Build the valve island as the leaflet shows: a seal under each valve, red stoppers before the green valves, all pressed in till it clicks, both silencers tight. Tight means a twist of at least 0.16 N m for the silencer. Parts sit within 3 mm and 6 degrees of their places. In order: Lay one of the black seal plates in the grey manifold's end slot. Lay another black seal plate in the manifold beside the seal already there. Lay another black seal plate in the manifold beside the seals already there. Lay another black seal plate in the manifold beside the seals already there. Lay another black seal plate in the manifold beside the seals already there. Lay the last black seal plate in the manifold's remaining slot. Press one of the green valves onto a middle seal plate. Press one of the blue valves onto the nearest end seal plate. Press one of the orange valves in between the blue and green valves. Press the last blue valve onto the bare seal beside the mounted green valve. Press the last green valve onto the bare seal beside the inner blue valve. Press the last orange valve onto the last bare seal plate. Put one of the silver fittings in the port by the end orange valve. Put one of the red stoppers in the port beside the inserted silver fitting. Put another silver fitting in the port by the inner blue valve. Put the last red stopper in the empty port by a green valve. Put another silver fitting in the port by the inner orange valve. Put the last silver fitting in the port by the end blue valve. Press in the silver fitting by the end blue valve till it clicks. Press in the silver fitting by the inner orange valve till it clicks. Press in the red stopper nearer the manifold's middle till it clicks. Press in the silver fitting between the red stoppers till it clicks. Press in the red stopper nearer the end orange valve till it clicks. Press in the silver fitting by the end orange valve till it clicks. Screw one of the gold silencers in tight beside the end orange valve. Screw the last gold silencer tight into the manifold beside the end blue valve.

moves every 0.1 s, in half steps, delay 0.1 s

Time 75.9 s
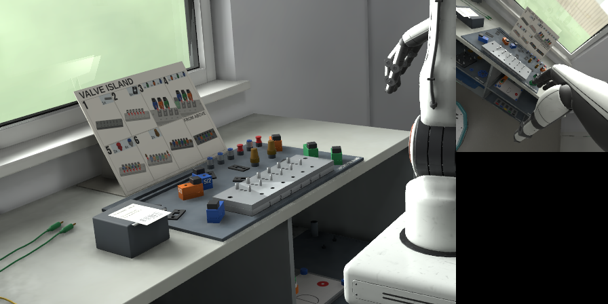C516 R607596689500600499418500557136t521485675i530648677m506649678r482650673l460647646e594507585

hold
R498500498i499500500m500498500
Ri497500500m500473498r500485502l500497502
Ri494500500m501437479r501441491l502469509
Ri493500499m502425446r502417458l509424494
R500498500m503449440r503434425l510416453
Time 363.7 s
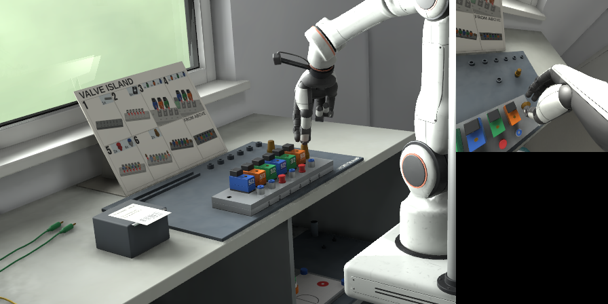C516 R540633734487598487496512599023t521544676i534589678m509589678r486557594l470555585e601533623

R504498499508460509500
R502498498507462507500
R502498498507462507500
R502500498505462507500
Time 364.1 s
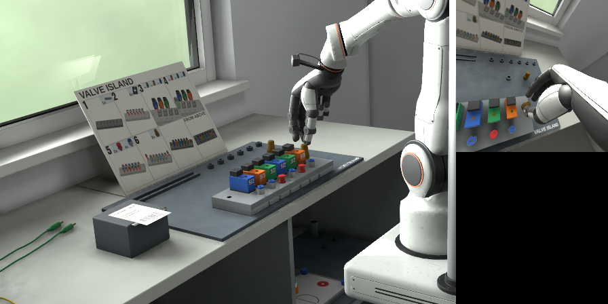C516 R540633733486598488466507594023t521544676i534589678m509589678r486557594l470555585e601533621

R500500498505462507500
R500500498505462507500
R500502498506460509500
R502504500506454509500
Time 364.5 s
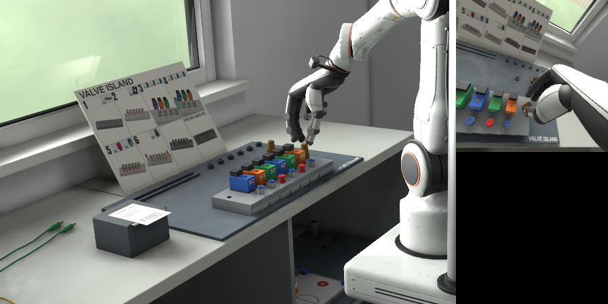C516 R540633733486598488440501580023t521544676i534589678m509589678r486557594l470555585e600533623

R502506502508450509500
R502508502508450509500
R502510500508446509500
R502516500508438509500
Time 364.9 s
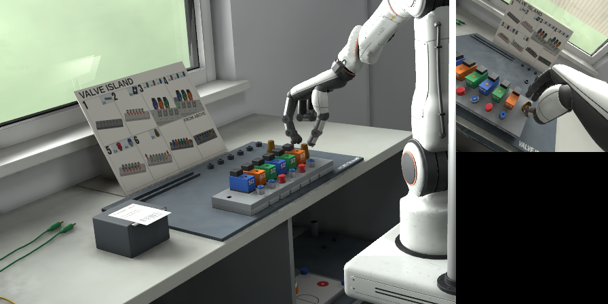C516 R540635733485598489415493552023t521544676i534589678m509589678r486557594l470555585e598533632

R502520500508430511500
R502518502506440509500t500504500i500496500m500494499
R502510502501468506500
Rt500504500i500496500m500495500
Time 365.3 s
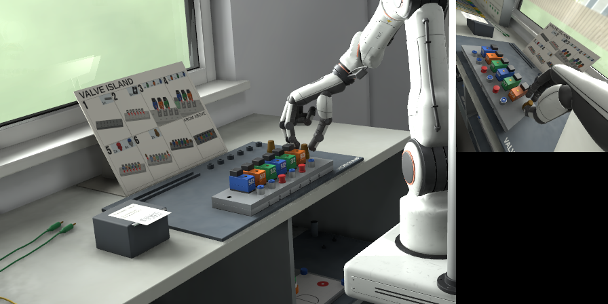C516 R540638733484598489402485510018t521546676i534587678m509586678r486557594l470555585e596535648

Rt500498500i500496500m500496500
Rt500498500i500496500m500496500
R500500498i500495500m500499500
Ri500495500m500501500
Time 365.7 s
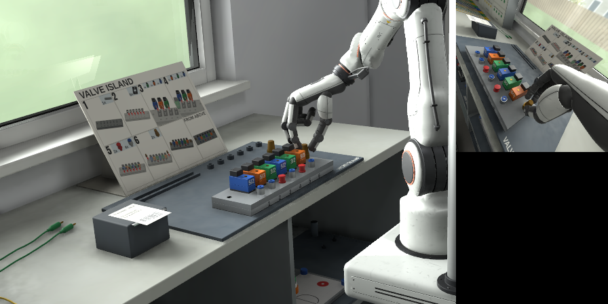C516 R540638733483598487402484509014t521546676i534581678m509581678r486557594l470555585e596536651

Ri500495500
Ri500495500
Rt501505499i499498499m500497499
Rt502518495i498493496m499491496r500501497l500501497
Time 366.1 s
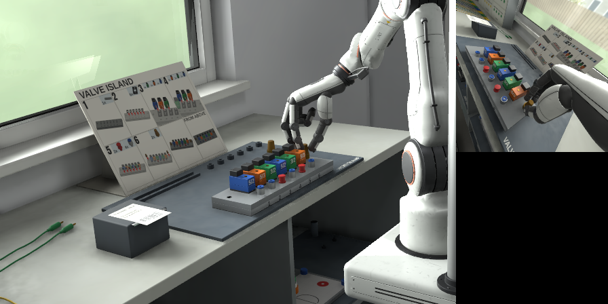C516 R540638733483598487402484509012t521546676i534576678m509583678r486557594l470555585e596536651

Rt503528491i497488495m499486494r500500496l501500496
R500498500498514498500t502522493i498490496m499489495r500500496l501501496
R498498500493546493500r500500496l501501496
R498498498490570490500t502523492i497490496m499487495r500500496
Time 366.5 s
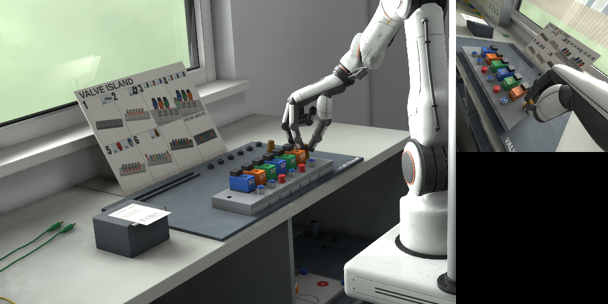C516 R540638733483598487403486518006t522550676i533574677m509581677r486557589l470556580e596536650

R498498498490572490500t502527489i497488495m499486493r500501496l500501497
R500498500493560493500t503530488i497487495m500485493r500501496l500501497
R500498500495554493500m500485493r500501496l500501497
R500498498494552491500i497489495r499501496l500501497
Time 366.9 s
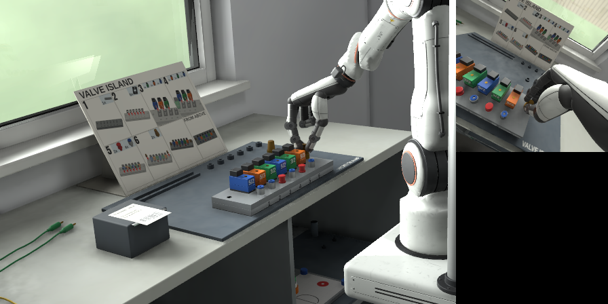C516 R540638733483598487422495563005t521550676i533573677m509581677r486558584l470558576e597533635

R500498498494546491500
R502498498495540493500t504531488r499502498l500501498
R502498498495536493500
R502500498495536493500
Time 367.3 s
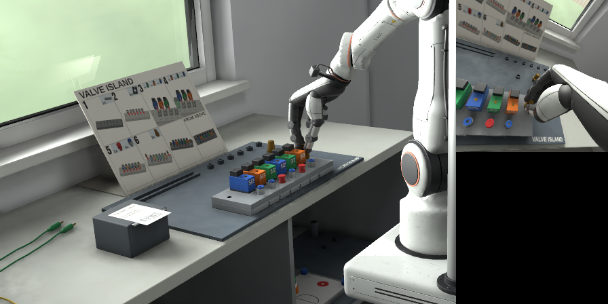C516 R539638733484598488448502585006t520550676i533572676m509581677r485560581l469559573e599533626

R502500500495536493500t505531488r500502499
R502500500493536493500
R502500498493536493500
R502500498493536493500
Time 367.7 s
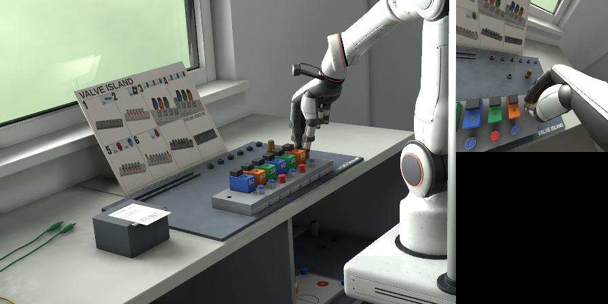C516 R539638733485598489473506596006t520550676i533572676m509582677r486561580l469559572e601533622

R502500498491536494500t506531487i498491496m498483492
R502500500491536494500
R504502499491536494500
R504502499488544492500
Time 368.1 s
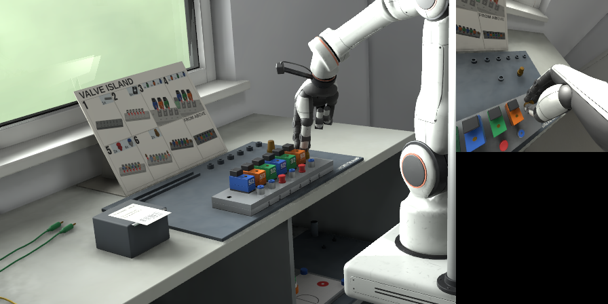C516 R539638733485598490500510599005t521550676i533572676m508582677r486561580l469559572e601533623

R502502500486558490500
R502502500486570490500
R502504500484578489500
R502504500482590489500t501530488i498492497m500482492
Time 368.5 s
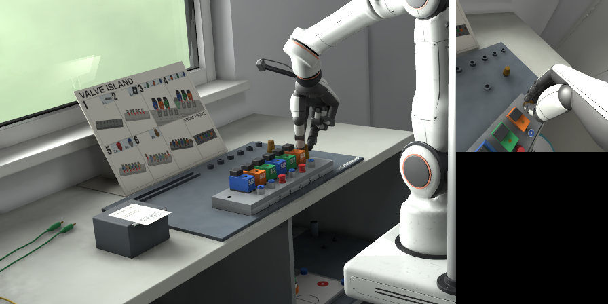C516 R540638734486599490545515588005t523551676i533572676m508582677r486561580l469559572e597533630

R502506500479596487500
R502508500479600487500
R502508500477604488500
R504508499478604490500
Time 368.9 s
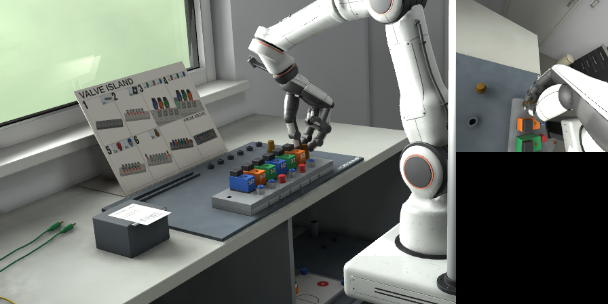C516 R540638734488599490593515532004t523551676i533570676m509582678r486561580l469559572e583536647

R504508497478604490500t501530488i498495498
R503508495478604490500t503530488m499480490
R503508495478604492500
R503508493480606491500t507529488i499500499m498479489
